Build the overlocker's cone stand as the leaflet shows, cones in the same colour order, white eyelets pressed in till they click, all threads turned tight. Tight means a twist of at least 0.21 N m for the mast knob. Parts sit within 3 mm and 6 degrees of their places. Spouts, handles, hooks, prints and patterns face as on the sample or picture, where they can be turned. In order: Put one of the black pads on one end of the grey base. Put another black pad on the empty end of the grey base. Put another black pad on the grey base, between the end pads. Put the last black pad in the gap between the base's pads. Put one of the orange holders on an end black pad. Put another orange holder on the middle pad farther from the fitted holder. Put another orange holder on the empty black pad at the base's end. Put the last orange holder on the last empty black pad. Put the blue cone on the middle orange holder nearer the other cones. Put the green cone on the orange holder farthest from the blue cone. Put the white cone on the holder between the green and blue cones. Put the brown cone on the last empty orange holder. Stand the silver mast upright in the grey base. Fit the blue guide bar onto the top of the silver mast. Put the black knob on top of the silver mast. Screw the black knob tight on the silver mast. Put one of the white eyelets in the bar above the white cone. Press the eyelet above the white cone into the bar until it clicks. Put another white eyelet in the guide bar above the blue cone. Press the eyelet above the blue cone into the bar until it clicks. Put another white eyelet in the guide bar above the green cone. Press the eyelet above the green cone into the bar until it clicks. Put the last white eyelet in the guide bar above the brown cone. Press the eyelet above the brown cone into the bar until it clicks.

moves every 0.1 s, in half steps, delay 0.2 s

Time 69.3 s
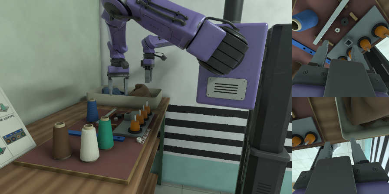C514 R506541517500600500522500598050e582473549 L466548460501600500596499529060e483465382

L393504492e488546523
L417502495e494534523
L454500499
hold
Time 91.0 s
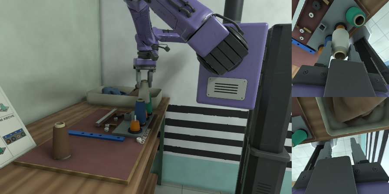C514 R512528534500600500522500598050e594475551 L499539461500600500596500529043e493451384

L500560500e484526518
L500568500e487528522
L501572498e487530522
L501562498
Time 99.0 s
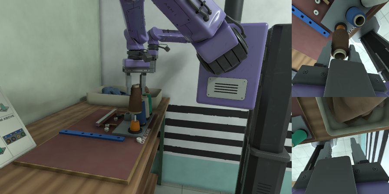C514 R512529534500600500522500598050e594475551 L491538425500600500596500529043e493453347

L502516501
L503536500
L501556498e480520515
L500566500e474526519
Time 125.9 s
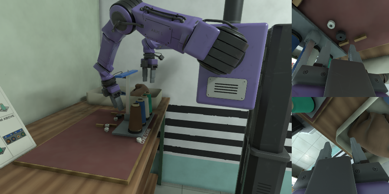C514 R506541517500600500432500573050e582483551 L469569471529594518447500585045e486472398

hold
L498500499500486500500
L498500496500470500500
L496500495500458500500
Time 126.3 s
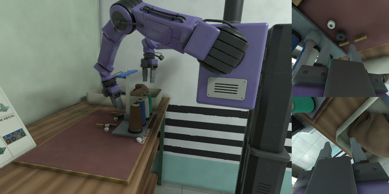C514 R506541517500600500432500573050e582483551 L469569471529594518447500585045e486472398

L496500495500458500500
L497500498500470500500
L500500497
hold
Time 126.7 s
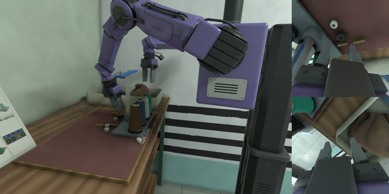C514 R506541517500600500432500573050e582483551 L468569470525594523432500573045e487468397

hold
hold
L500512500
L502524501
L502540501
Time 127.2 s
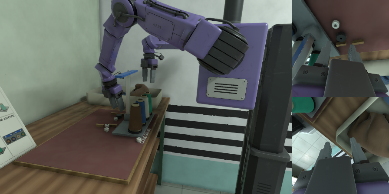C514 R506541517500600500432500573050e582483551 L468569470524594525427501568045e487467397

L502546501
L500544500
L500536500
L500524500
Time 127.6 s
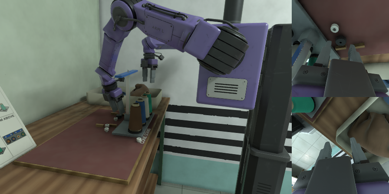C514 R506541517500600500432500573050e582483551 L469574470524594525427501568045e486470399

L500514500
hold
hold
hold
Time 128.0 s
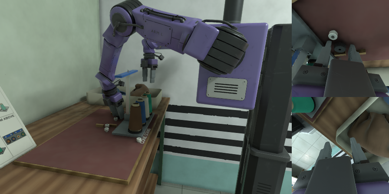C514 R506541517500600500432500573050e582483551 L468579470524594525427501568045e486474400

L501500498502500501460
L501500498502500501460
L500498500500500500462
hold
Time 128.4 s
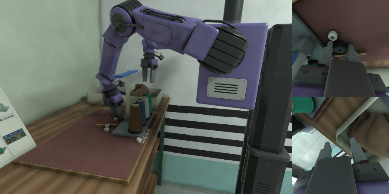C514 R506541517500600500432500573050e582483551 L468579470524594525427500568038e486474400

L500488500e499496494
L501470498e501482488
L497440493e505462479
L492410487e512442469
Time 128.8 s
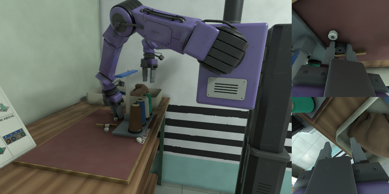C514 R506541517500600500432500573050e582483551 L468579470524594525427500568028e486473400

L488386479e516430460
L486374475500500500500e521428453
L484370471e523430450
L485370470e524436449
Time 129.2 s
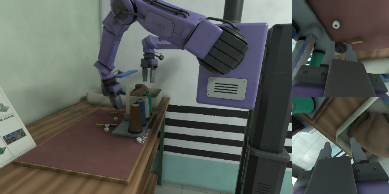C514 R506541517500600500432500573050e582483551 L467564468523594525427500568028e487465395

L486370468
L487368466
L496370465
L508372464
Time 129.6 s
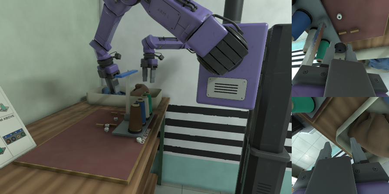C514 R506541517500600500432500573050e582483551 L464542463523594526427500568028e491454387

L529382462
L553396459e549446439
L568422463
L568452470
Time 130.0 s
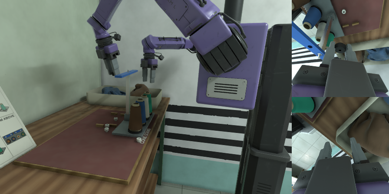C514 R506541517500600500432500573050e582483551 L465524458523594526427499568028e497444378

L553478481
hold
hold
L503500500
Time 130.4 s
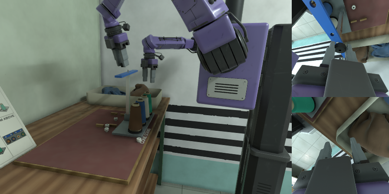C514 R506541517500600500432500573050e582483551 L477513452523594525427500568028e505437370

hold
hold
hold
hold
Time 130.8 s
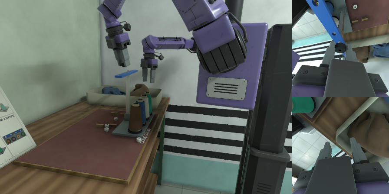C514 R506541517500600500432500573050e582483551 L477513452523594525427500568028e505437369

L510504510
L519506518
L522510521
L517510517
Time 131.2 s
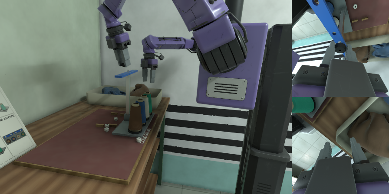C514 R506541517500600500432500573050e582483551 L478513453523594525427500568028e505437369

L510512510
L504516505
L502520501
L500522500
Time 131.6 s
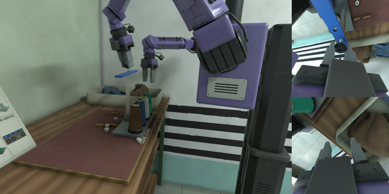C514 R506541517500600500432500573050e582483551 L481515456523594525427500568028e506437372

L500516500
L500510500
hold
hold
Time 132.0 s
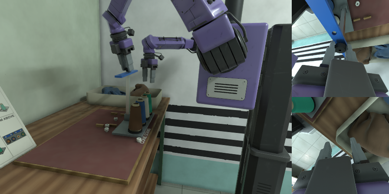C514 R506541517500600500432500573050e582483551 L481518456524594525427500568028e505437373

L500502500500500500512
hold
hold
hold
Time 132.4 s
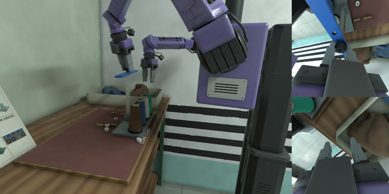C514 R506541517500600500432500573050e582483551 L481518456524594525427500568040e505437373

L501500498499500502500
L500500497490500510500
L500502497480500518500
L500502500473500525500
L502502501470500528500
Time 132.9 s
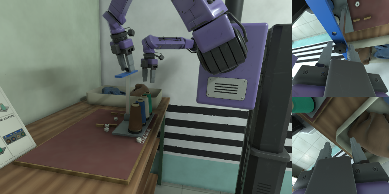C514 R506541517500600500432500573050e582483551 L481519456522594524427500568040e506437373

L502502501470500528500e548486556
L498502499473500525500
L498502499480500518500
L498500499
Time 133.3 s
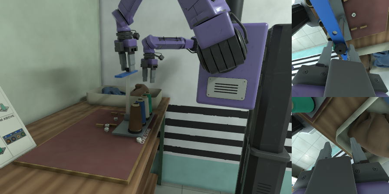C514 R506541517500600500432500573050e582483551 L481519456508599508427500568040e514433382

hold
hold
hold
L500500500500500500460
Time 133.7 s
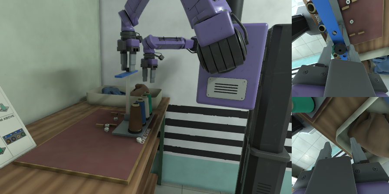C514 R506541517500600500432500573050e582483551 L481519456500600500427500568040e518433387

hold
L500500500
hold
L501500498500506500500
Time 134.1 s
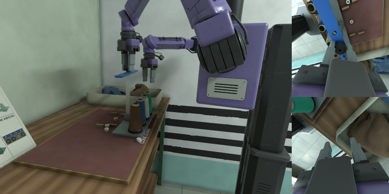C514 R506541517500600500432500573050e582483551 L481519456500600500427500568028e518433387

L501500498501540498500
L501500498501582498500
L500500500501616498500
L500500500501630498500e436526462
L500500500500636500500
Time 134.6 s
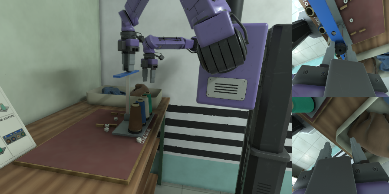C514 R506541517500600500432500573050e582483551 L481519456500600500440500580028e516433386

L500500500500636500500e433536462
L500500500500638500500
L500500500500638500500
L500500500501638498500e443546474
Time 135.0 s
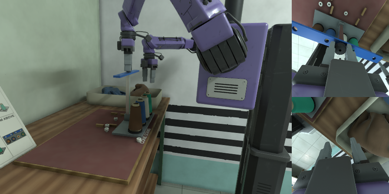C514 R506541517500600500432500573050e582483551 L481519456500600500513500599028e506438380

L501500498501638498500
L501500498500638500500e446554479
L502500501500638500500
L502500501500638500500
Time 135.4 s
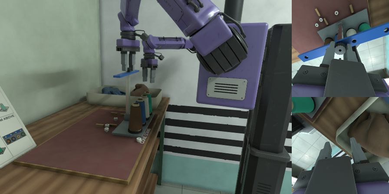C514 R506541517500600500432500573050e582483551 L481519456500600500580500560028e496445375

L500500500501636498500e457554489
L500500500501638498500
L500500500501638498500e461558492
L503500500500638500500
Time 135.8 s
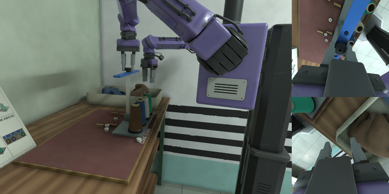C514 R506541517500600500432500573050e582483551 L481519456500600500600500495028e489453373

L503500500500638500500e468558500
L503500500500638500500
L500500500500638500500e472560502
L500500500500638500500
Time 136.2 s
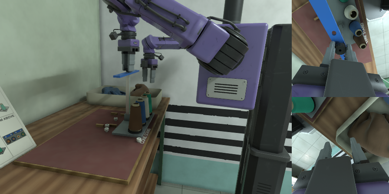C514 R506541517500600500432500573050e582483551 L481519456500600500559500419028e483463372

L500500500500638500500e478558507
L500500500500638500500
L500498500500636500500e483558510
L500498500500636500500
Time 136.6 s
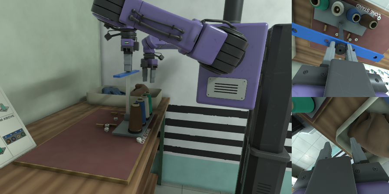C514 R506541517500600500432500573050e582483551 L481519456500600500484500401028e478472372

L501498498500638500500e487562515
L503500500500638500500
L503500500500638500500
L502500501500638500500
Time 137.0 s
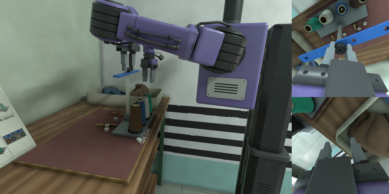C514 R506541517500600500432500573050e582483551 L481519456500600500418500442028e476481374

L500500500500638500500e497554518
L500498500500638500500
L500498500500638500500
L500498500500634500500e503550524
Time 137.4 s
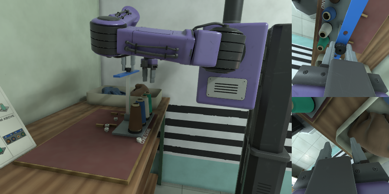C514 R506541517500600500432500573050e582483551 L481519456500600500402500518028e475490376

L500498500500624500500
L502500501500588500500
L502500501500548500500
hold
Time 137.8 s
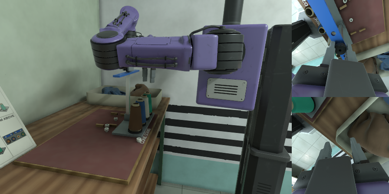C514 R506541517500600500432500573050e582483551 L481519456500600500442500582028e475499380

hold
hold
L500498500500500500512
hold
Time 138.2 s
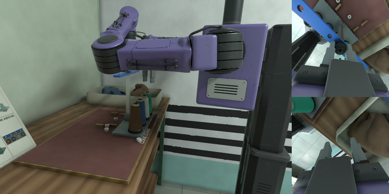C514 R506541517500600500432500573050e582483551 L481519456500600500461500592028e475501381

hold
hold
L501500498500492500500
L501500498500456500500
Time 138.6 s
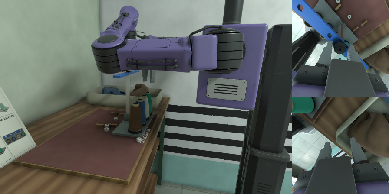C514 R506541517500600500432500573050e582483551 L481519456500600500461500592040e475501381

L501500498500416500500
L500500500500382500500e497464480
L498500499500366500500
L498500499500360500500
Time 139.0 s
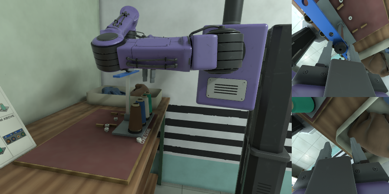C514 R506541517500600500432500573050e582483551 L481519456500600500444500583040e475499380

L500500500500358500500e501448481
L500500500502358501500
L500500500502358501500
L500500500502358501500e508442481
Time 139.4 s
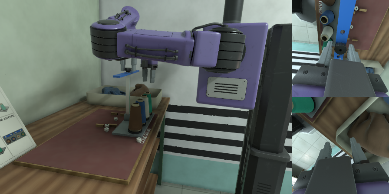C514 R506541517500600500432500573050e582483551 L481519456500600499402500519040e475490376

L500498500500358500500
L501498498500358500500e513446489
L500498500500358500500
L500500500500358500500
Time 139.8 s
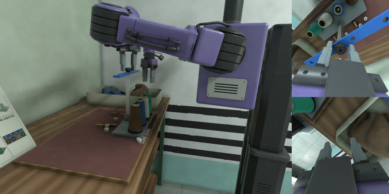C514 R506541517500600500432500573050e582483551 L481519456500600500414500449040e476481374

L500500500500358500500e519444494
L501500498500358500500
L501498498500360500500e522448496
L500498500500360500500
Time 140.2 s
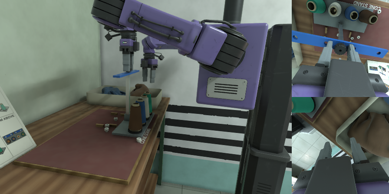C514 R506541517500600500432500573050e582483551 L481519456500600500488500401040e479471372

L500498500500358500500e529446501
L498500499500358500500
L500500500500358500500e534446504
L500500500500358500500
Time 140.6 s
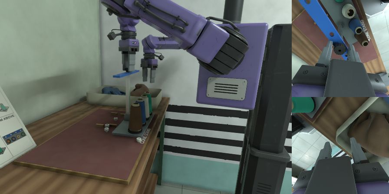C514 R506541517500600500432500573050e582483551 L481519456500600500564500423040e483462372

L500498500500358500500e539446511
L500498500500358500500
L501500498500358500500e546450515
L500500500500358500500
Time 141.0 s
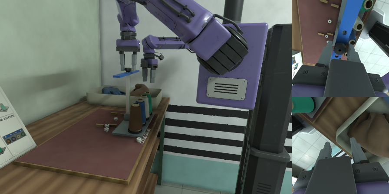C514 R506541517500600500432500573050e582483551 L481519456500600500599500484040e489452373

L498500499500358500500e551454522
L498498499500358500500
L500498500500358500500e556458528
L501498498500358500500
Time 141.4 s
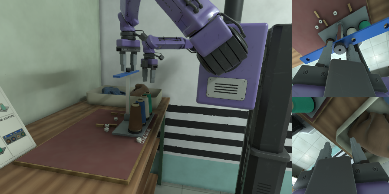C514 R506541517500600500432500573050e582483551 L481519456500600500579500562040e497444376

L500500500500358500500
L500500500500358500500e562468537
L500500500500360500500
L500498500500362500500
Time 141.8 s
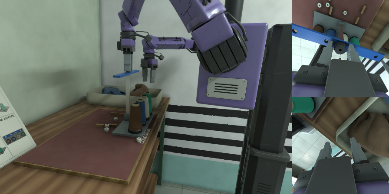C514 R506541517500600500432500573050e582483551 L481519456500600500498500600040e508437381

L498498499500372500500e557484538
L498498499500410500500
L500500500500452500500
hold
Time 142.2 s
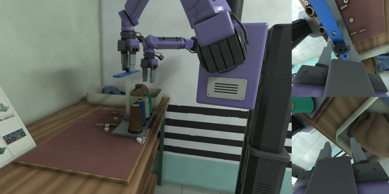C514 R506541517500600500432500573050e582483551 L481519456500600500427500569040e518433387

hold
hold
hold
L500500500500500500460
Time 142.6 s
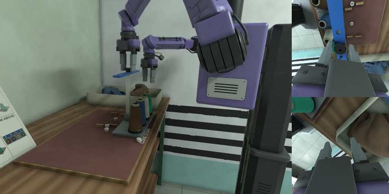C514 R506541517500600500432500573050e582483551 L481519456500600500414500552040e521432389

hold
hold
hold
L501500498500524500500
L501500498500564500500
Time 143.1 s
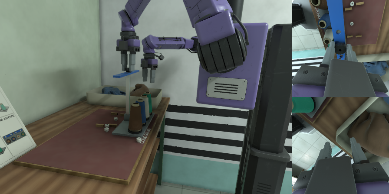C514 R506541517500600500432500573050e582483551 L481519456500600500414500552029e521432389

L501500498500604500500
L500500500500628500500e439520461
L500500500500638500500
L500500500500640500500
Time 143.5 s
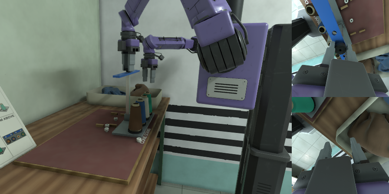C514 R506541517500600500432500573050e582483551 L481519456500600500439500580029e517433387

L500500500500642500500e433536462
L500500500500642500500
L500500500501642498500
L500500500501642498500e439546471
